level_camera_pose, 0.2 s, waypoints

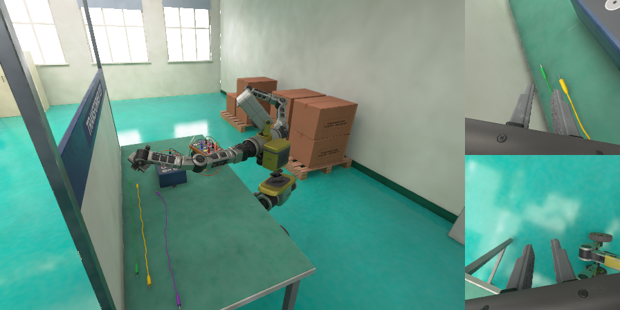R 153 596 1965, 9 98 18, 88 0 -47, 24. L -543 684 1162, -46 67 59, 74 65 -15, 24. Base. Camera 858, 1 46 89, 100 -2 0
R538649741509598518588500453024 L364671541454567559574565485024 B500500500

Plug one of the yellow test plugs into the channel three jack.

L364678540450564559583555510024
